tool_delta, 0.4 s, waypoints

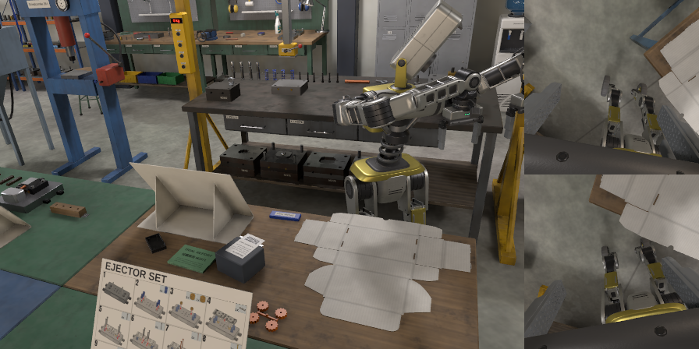R 595 611 1314, 0 100 0, -98 0 -22, 110. L 778 568 1271, 0 100 1, -98 0 -22, 110. Base. Camera 939, -3 46 89, 100 8 0

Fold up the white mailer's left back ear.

R500501500 L500501500500500500500 B500500360
